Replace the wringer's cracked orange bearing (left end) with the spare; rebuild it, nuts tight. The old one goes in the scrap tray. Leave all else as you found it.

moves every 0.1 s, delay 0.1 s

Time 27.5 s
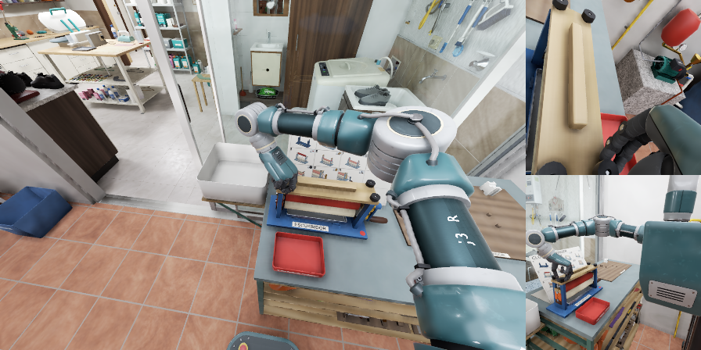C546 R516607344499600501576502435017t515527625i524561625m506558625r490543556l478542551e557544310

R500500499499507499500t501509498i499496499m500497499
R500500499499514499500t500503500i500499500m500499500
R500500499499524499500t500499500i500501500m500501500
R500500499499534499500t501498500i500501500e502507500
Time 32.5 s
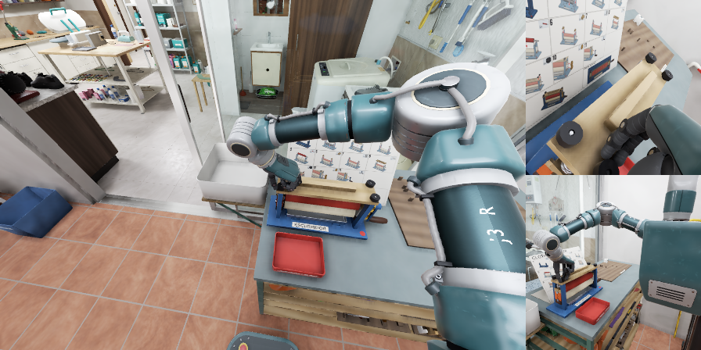C546 R516607344500600500600500510022t515527625i524564626m507565625r490540566l478539559e557529306

R499499500500493500500i500494500m500495500
R499499499500489500500i500499499m500495500
R499499499500479500500t501508499i499498499m500499499e507492495
R498499499501469500500t501514497i499497498m500499498r500500498l501501498
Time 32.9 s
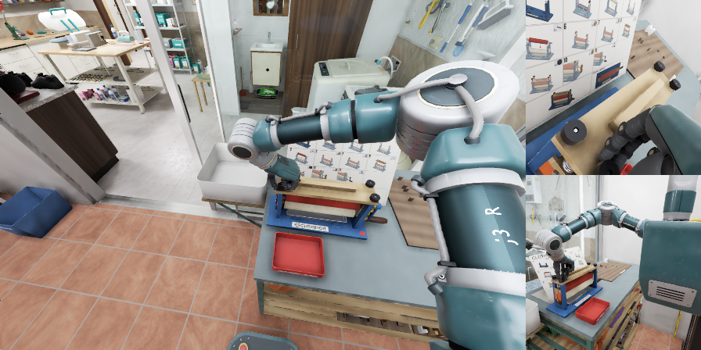C546 R516607345500600500596500527020t516526624i524562625m507561626r490540566l478539559e559527305

R498499499501459500500t500514497i499496499r500500497
R500499499501451500500t499511497i499495498m499497498l501501497e532490486
R500499499501447500500i499494498m499495498r500500497
R500499499501446500500t499511497i499493498r500500497l500500498e542495480
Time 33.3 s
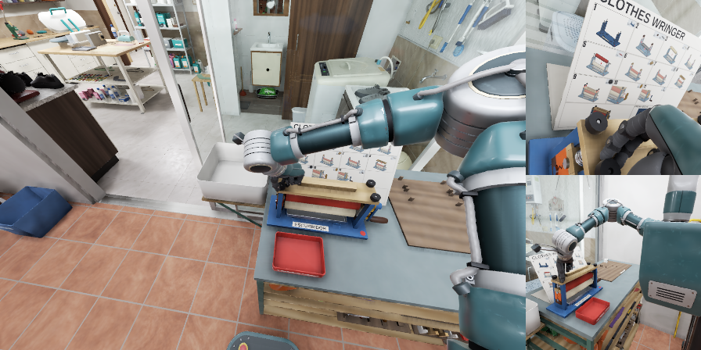C546 R516607345500600500559500580018t516529624i524562625m506563625r490540563l479540557e572523299

R500498499500446500500t499513497m500494498r500500497l500500498
R500498499501446500500r500500497l500500498e544502475
R500498499501447500500i499492498r500500497l500501498
R500498499501449500500l500501498e530502478
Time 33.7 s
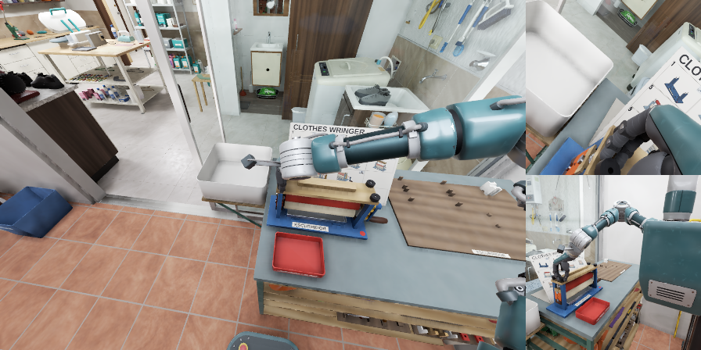C546 R516607345501600500487500599018t516530624i524563626m506563625r490540560l479540554e588523290

R500499499500457500500e516496485
R500498499500466501500r500501498l500501498e507492490
R500498499500472501500
R500498500501473501500e510512497
